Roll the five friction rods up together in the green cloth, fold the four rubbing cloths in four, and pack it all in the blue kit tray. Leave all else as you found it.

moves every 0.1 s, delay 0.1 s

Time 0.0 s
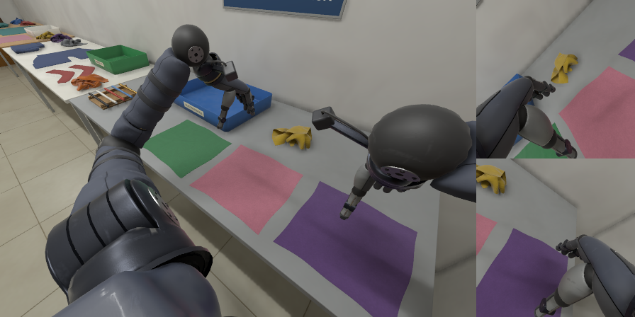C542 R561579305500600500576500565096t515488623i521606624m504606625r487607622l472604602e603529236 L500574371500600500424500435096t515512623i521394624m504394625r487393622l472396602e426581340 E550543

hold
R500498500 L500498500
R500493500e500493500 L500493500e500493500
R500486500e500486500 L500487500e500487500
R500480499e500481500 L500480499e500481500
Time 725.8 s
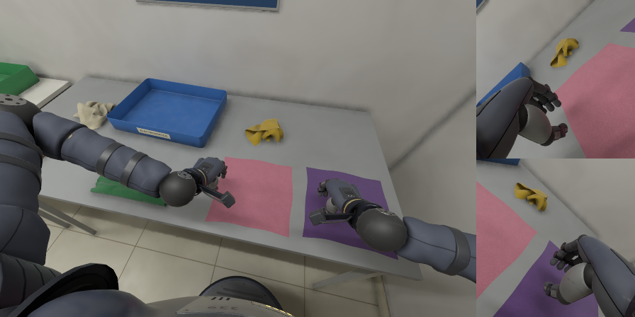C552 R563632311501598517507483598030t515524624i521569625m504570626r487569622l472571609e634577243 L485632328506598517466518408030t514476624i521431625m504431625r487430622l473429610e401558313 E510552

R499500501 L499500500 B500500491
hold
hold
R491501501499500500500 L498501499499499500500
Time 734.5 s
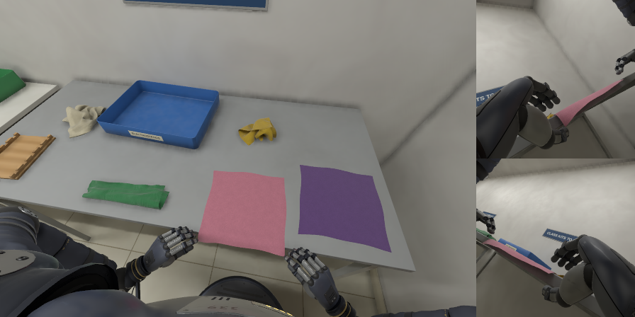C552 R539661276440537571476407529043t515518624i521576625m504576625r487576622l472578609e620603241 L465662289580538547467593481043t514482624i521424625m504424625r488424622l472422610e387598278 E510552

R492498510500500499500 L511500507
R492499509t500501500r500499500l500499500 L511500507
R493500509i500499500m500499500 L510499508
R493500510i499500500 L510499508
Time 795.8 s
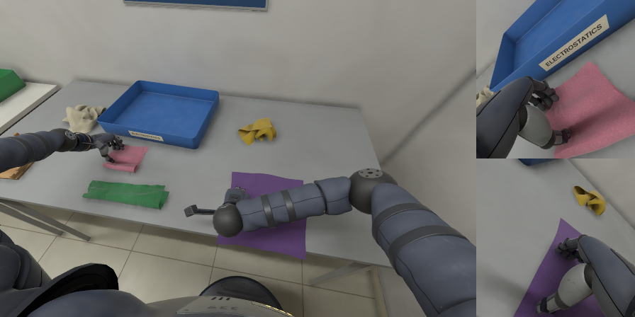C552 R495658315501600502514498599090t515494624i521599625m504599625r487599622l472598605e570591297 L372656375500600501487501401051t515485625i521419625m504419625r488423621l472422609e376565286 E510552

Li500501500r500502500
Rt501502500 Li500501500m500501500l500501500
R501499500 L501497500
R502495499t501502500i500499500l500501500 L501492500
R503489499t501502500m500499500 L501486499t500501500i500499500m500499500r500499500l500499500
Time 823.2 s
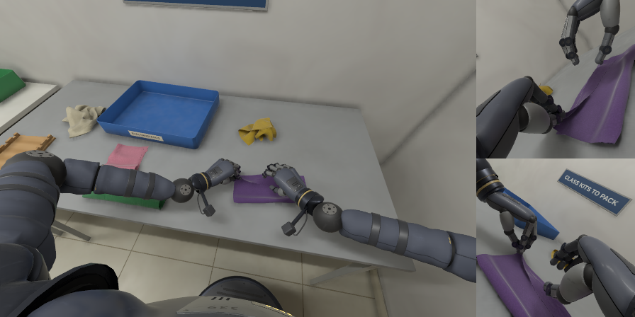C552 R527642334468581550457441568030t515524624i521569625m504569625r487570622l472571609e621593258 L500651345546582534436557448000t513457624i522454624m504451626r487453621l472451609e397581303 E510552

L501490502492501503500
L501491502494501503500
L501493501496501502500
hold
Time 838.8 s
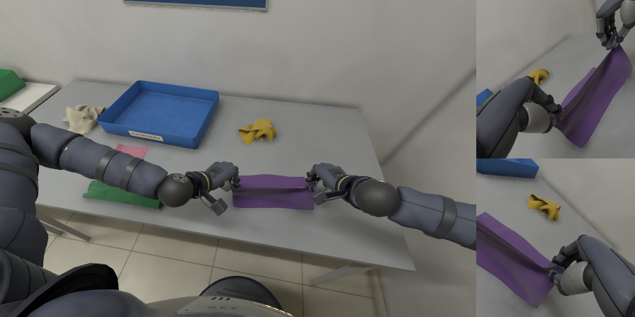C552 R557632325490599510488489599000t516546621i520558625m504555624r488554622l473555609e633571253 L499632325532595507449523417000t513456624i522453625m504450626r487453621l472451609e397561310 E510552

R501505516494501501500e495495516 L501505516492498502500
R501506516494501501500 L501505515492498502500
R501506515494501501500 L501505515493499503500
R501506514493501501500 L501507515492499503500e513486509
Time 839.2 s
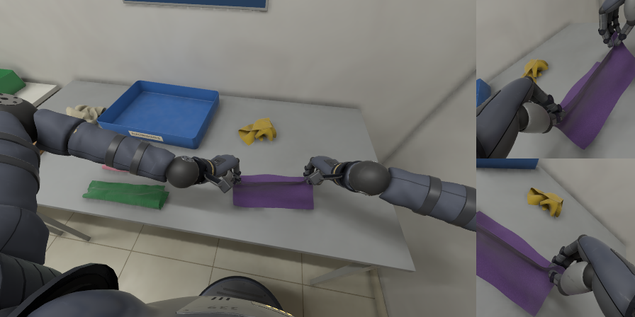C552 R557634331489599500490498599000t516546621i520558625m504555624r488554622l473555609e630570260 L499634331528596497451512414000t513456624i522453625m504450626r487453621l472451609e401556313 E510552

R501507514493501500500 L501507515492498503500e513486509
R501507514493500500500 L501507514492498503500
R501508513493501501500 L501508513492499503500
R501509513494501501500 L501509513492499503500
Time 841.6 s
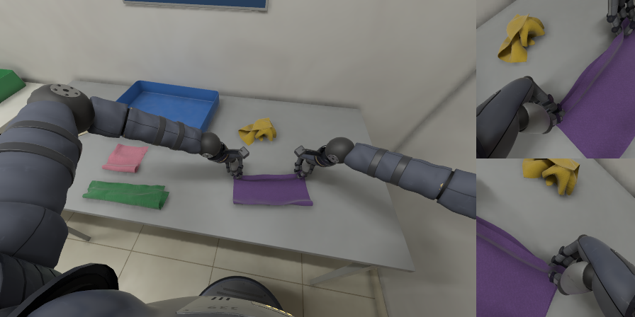C552 R558654348487597479493520598000t516544622i521558625m504556624r488555622l473557609e617577277 L501654348515595474459482411000t512458624i521451625m504447625r487448622l473447609e417560321 E510552

R499501502511500499500t499487503i500504501m500506501l500507500 L501502502510499499500t503506501i500492500m500496500r500496500l500495500
R498501502511500499500t499491501i500505500r500505500l500505500 L501502502510499500500t502509500i500486500m500492500r501492500l499491500
R499502502510500499500m500503500r500503500l500504500 L501502501511498500500t500502499i500496499m500499500r501498500l500498500
R500502501510500498500t500498500i500502500 L500502501511497500500t500504500i500495500m500496500r500495500l500495500
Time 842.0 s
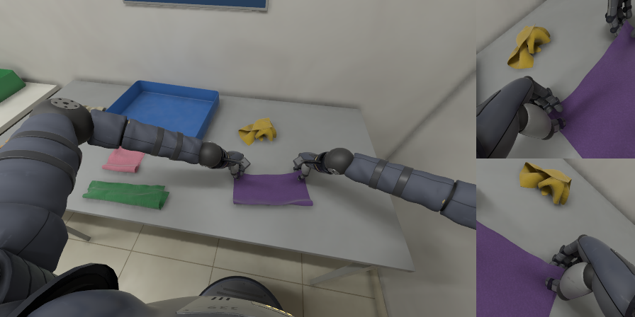C552 R557654350489599495493504600016t515531624i521562625m504563625r488563622l472565609e619580273 L501655349516598489461496408014t515467624i521438626m504439625r488439622l472437609e415567319 E510552

R500502501509500498500t500498500i500502500l500502500 L500502501510497501500t500503500i500498500m500497500r500496500l501496500e499512497
R499502502509500498500r500501500 L500501502510497501500
R500502503509500499500i500501500m500501500r500501500 L500501503510497501500t500502500i500498500m500498500
R500502504508500499500 L500501505509497501500i500499500
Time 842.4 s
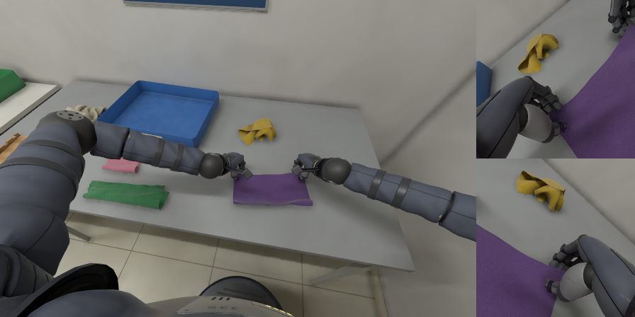C552 R557655351491599509493490599019t515530624i521564625m504564625r487565622l472567609e619584269 L501655351515599505466510407019t515470624i521436625m504436625r488435622l473433609e414572317 E510552

R500500506507500499500t500499500r500501500l500501500e499505499 L501501505507497501500
R500500507505500499500 L500500505505498500500
R500500507503500499500 L500500506504499500500
R500500507502500499500 L500500506503499500500
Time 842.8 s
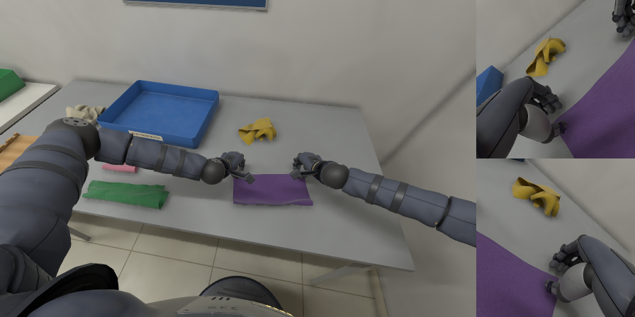C552 R558655354493598517493483598021t515529624i521564625m504565625r487565622l472567609e619585269 L501655353514598514468517407020t515471624i521435625m504435625r488435622l473433609e415575317 E510552

R500500507502500500500i500501500m500501500 L500500506502498500500t500501500i500499500m500499500r500499500l500499500
R500500507502500500500 L500500506502498501500
R500500507502500500500 L500500505502499501500
hold
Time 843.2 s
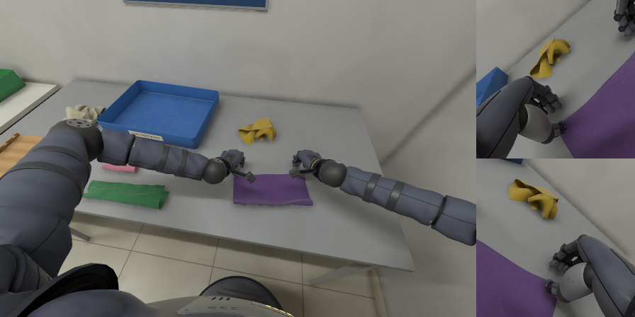C552 R557655357493598520493480598021t515529624i521565625m504566625r487565622l472567609e617586270 L501655356513598517470520407022t515472624i521435625m504434625r488434622l473432609e416575317 E510552

L500500501
hold
hold
R500494503499499499500t500499500i500501500r500501500l500501500 L500494502499500500500e501491503
R500487506498497499500t500497500i500503500m500503500r500503500l500503500 L500487505498500500500
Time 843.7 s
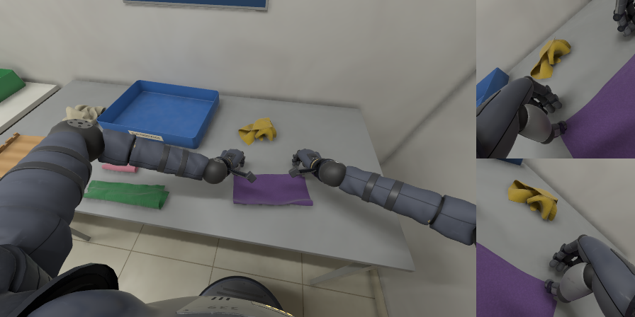C552 R558655358493598520492480598022t515529624i521565625m504566625r487566622l472568609e617585271 L501655356512598517470520407022t515472624i521434625m504434625r488434622l473432609e416574318 E510552

R499481505497493498500r500503500 L499481504498501501500
R500479500496490498500t500496500i500504500m500504500r500504500l500504500 L496478500498501503500t500501500r500499500l500499500
R500477495497489498500 L492476498499502503500
R501479490498488497500t500496500i500504500m500504500r500504500l500504500 L488478495499502503500i500499500m500499500
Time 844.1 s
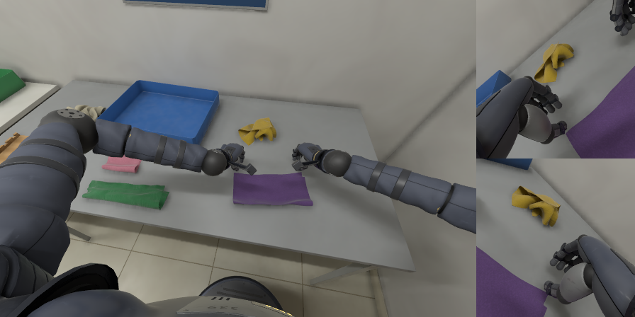C552 R558647359494599514481485597029t514525624i521569625m504569625r487570622l472572609e620577273 L500647357510598514469517407023t515472624i521434625m504434625r488434622l473432609e414567318 E510552

R502482486498489497500 L485481492500502503500e484482496
R502485483497490498500t501496500i500503500m500503500r500503500l500503500 L483485489500502502500t500501500l500499500e483485494
R502490479497491498500 L482488487499502502500e481488492
R502493477498492498500r500502500l500502500 L482491486e484490492
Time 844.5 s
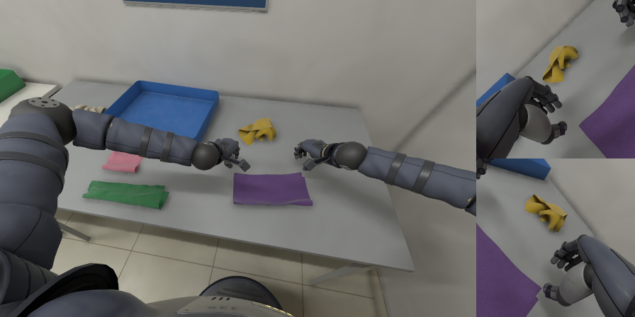C552 R558640352496599510465489593037t515521624i521573625m504573625r487573622l472575609e625569270 L493639354507599514465515408024t515473624i521434626m504433625r488433622l473431609e406561316 E510552

R502496481499494499500m500501500 L486495489500501502500e486494493
R502498488499496500500 L491497493e491498495
R501499495 L496500496
R501500499
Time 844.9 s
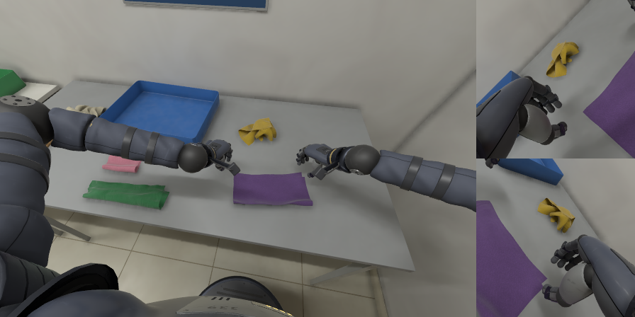C552 R559638345496600509458491590039t515520624i521574625m504574625r487575622l472577609e627566267 L488637349505599514464515408025t515473624i521434626m504433625r488433622l473431609e402559314 E510552

hold
hold
R496501499499496499500t500498500i500502500m500502500r500502500l500502500 L496498497500501500500i500499500m500499500r500499500
R493501498499492499500t500495500i500505500m500504500r500504500l500504500e497493507 L491496495501503499500t500501500l500499500
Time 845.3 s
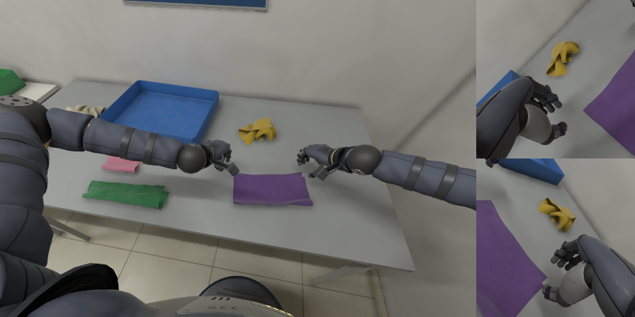C552 R559638345496600508457491590039t515520624i521574625m504574625r487575622l472577609e627566267 L488637349505599513464514408025t515473624i521433626m504433625r488433622l473431609e402559313 E510552

R490501498499489499500t500495500i500505500m500505500r500505500l500505500e496488510 L486494493502504498500r500499500
R488502498499487499500t500496500e495489511 L484493492503505498500i500499500m500499500r500499500l500499500
R486503498499485499500t500495500i500505500m500504500r500505500l500505500 L483493491503505499500
R487503497499485499500i500504500m500503500r500503500 L484494490503505499500t500501500i500499500m500499500r500499500l500499500
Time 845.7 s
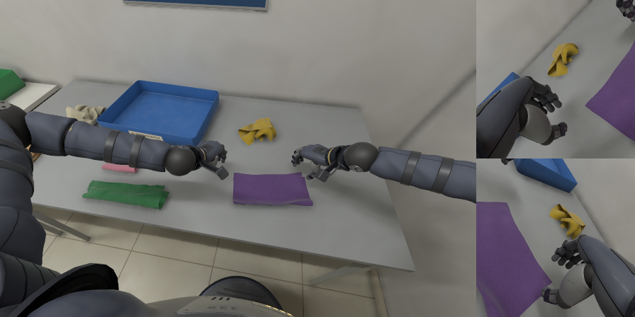C552 R555639344497600506442493581050t515514624i521579625m504580625r487580622l472582609e625561272 L482634346508598516458518411027t515474624i521432626m504432625r488432622l473430609e393558306 E510552

R488503498498485499500t500494500i500506500m500506500r500505500l501505500 L485495490503505498500
R488504498498485500500t500497500i500503500m500503500r500503500l501502500 L485496490503505498500t500502500i500499500m500499500r500499500l500499500
R487504498499486500500t500494500i500506500m500506500r500506500l500504499 L485497489503505499500
R486505497499486499500t500497500i500503500m500503500r500503500 L486498488503505499500i500499500m500499500r500499500l500499500
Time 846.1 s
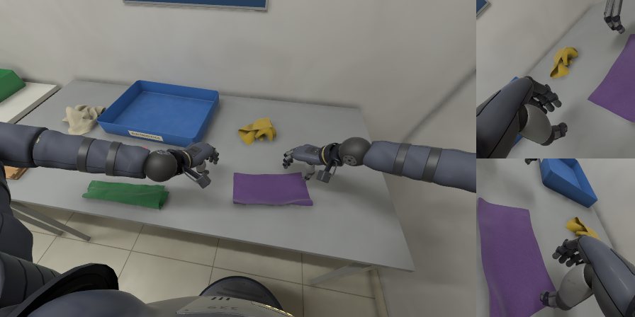C552 R549641343497600503425496566061t515509624i521585625m504585625r487585622l473588609e621559277 L475632342512597520452523415029t514475624i521431626m504431625r488431622l473429609e384558297 E510552

R486505496499485499500t500494500i500506500m500506500r500506500l500504499 L487499488503504498500
R485505496500485500500t500497500i500503500m500503500r500503500l501501500 L488500489503503497500i500499500m500499500r500499500l500499500
R484506496500485500500t500494500i500506500m500506500r500506500l500504498 L489501490504503497500
R483506496500485499500t500497500i500503500m500503500r500503500 L489500489504504497500t501501500r500499500l500499500
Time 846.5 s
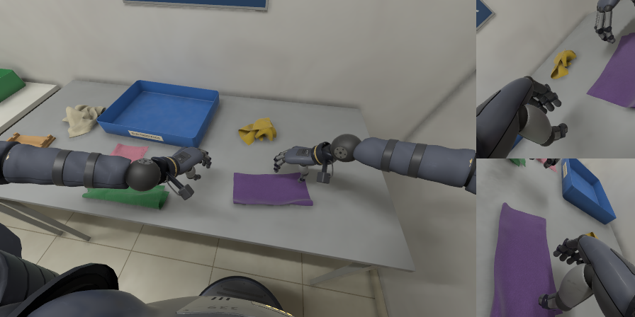C552 R543643341497600501412497548072t515503624i521591625m504591625r487591622l473592608e617563281 L470632337516596524448529420031t514476624i521430626m504430625r488430622l472428609e377559288 E510552

R483507496500485499500t500494500i500505500m500506500r500506500l500506497e488509510 L489500489503504497500
R483507495500485500500t500496500i500503500m500503500r500503500e487508511 L490500489503503497500t500502500i500499500m500499500r500499500l500499500
R484508496500485500500t500494500i500505500m500506500r500506500l499507497e487510510 L490501487504503497500t500501500l500499500
R486509497500485499500m500503500r500503500e487514508 L489501486504504497500t500501500l500499500
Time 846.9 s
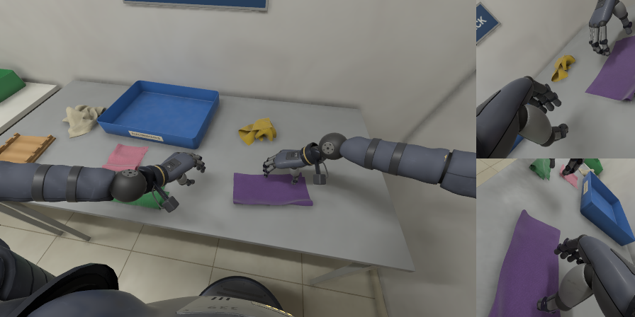C552 R535646339498600501404498527085t515497624i521597625m504596625r487597622l473594607e612568285 L466632332521593529445536424033t515477624i521429626m504429625r488429622l472427609e372559279 E510552

R489510497500485499500t500495500i500505500m500506500r500506500l499507497e486514508 L488500484504504497500
R491512497499486500500m500504500r500504500 L487500483504503497500t500502500i500498500m500498500r500498500l500497500
R495515498500489500500t500497500i500503500m500504500r500504500l500504498 L485502479505504496500
R498517499500492500500l500502499 L485503476505506495500t500503500i500497500m500497500r500497500
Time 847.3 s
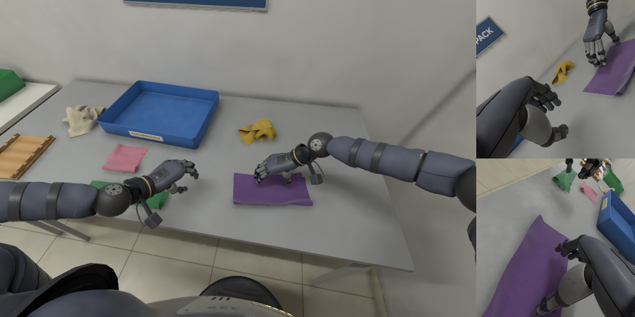C552 R531651338498600499400498505096t515491624i521603625m504603625r487604622l472601604e606574288 L460632325527590533443543430035t515478624i521428626m504428625r488427622l472425609e367558267 E510552

R500515500500496500500 L487503478504506496500l500499500
R500511500 L491503483503505497500
R500506500 L496502491
R500502500
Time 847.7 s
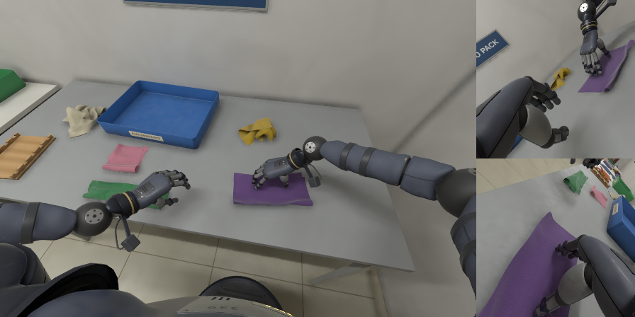C552 R531657338499600500400499500096t515490624i521602625m504604626r487605622l472603603e604578288 L456633317535587536441550437040t515481624i521426626m503426625r487425622l472424609e366556260 E510552

hold
hold
R500500500
R500501500
hold
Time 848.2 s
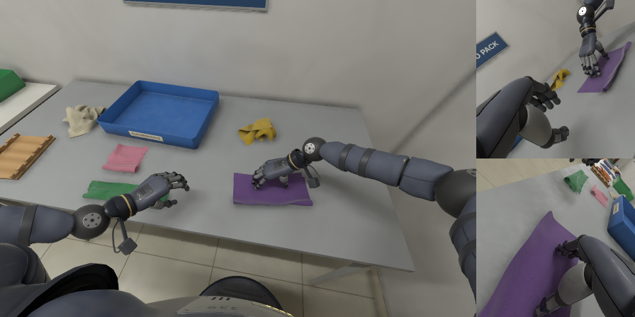C552 R531657338499600500400499500096t515490624i521602625m504604626r487605622l472603603e604578288 L456633317535587536440550437040t515481624i521426626m503426625r487425622l472424609e366556260 E510552

R500501500
hold
R500501500
R500501499500502500500
R499501497500506500500
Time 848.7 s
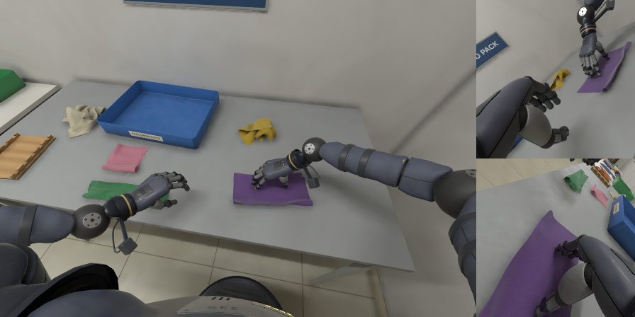C552 R530658338498600500400498501096t515490624i521602625m504604625r487605622l472603603e604578288 L456633317535587536440550437040t515481624i521426626m503426625r487425622l472424609e366556260 E510552

R498501496500509499500
R497502496500511499500
R497502496500512500500
R497502495500512500500
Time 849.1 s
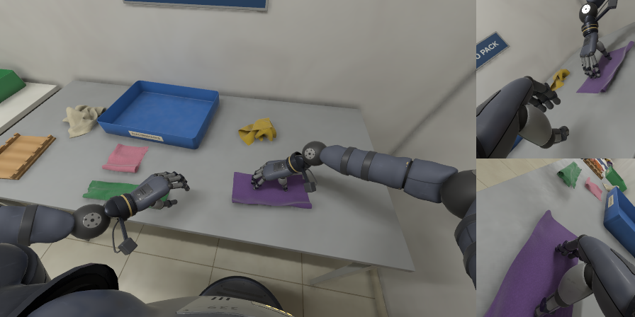C552 R529658337499600500401499515096t515490624i521602625m504604625r487605622l472603603e607576287 L456633317535587536440550437040t515481624i521426626m503426625r487425622l472424609e366556260 E510552

R497502495500512499500
R497502495500513499500t501500500
R497502495500514500500
R497502494499515500500
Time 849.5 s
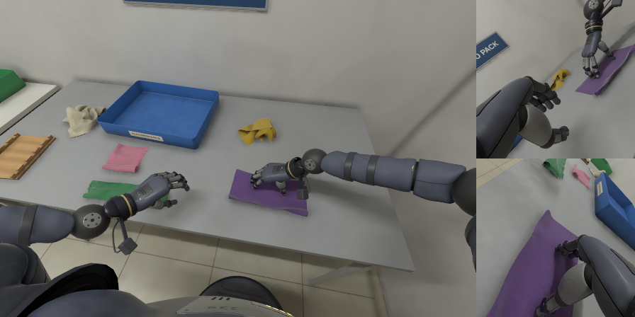C552 R528658335499600501406498533096t514489623i521602625m504604625r487605622l472603603e608572287 L456633317535587536440550437040t515481624i521426626m503426625r487425622l472424609e366556260 E510552

R496502494499515499500
R496503494500515499500t502501500
R496503494500516500500
R497502494499516500500
